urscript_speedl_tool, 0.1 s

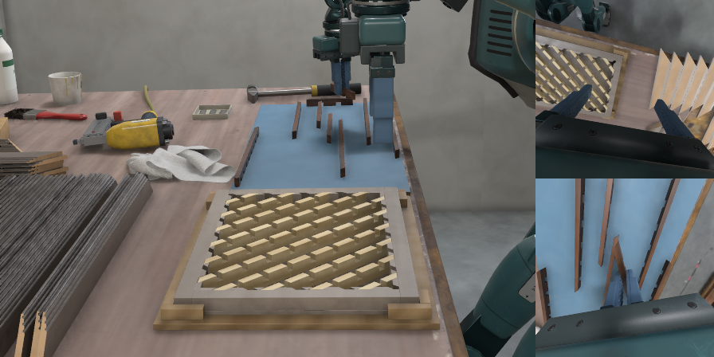R 148 419 1952, 3 100 3, 93 -4 37, 8. L 119 250 993, 0 100 1, -8 1 -100, 110. Base. Camera 516, -1 30 95, 100 4 0

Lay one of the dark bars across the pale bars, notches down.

speedl(in_tool([-0.200, -0.145, -0.003, -0.02, 0.09, -1.48]), a=5) # right
rq_move(254) # right
speedl(in_tool([0.000, 0.000, 0.000, 0.00, 0.00, 0.00]), a=5) # left
rq_move(0) # left
set_base([0.000, 0.000, 0.00])
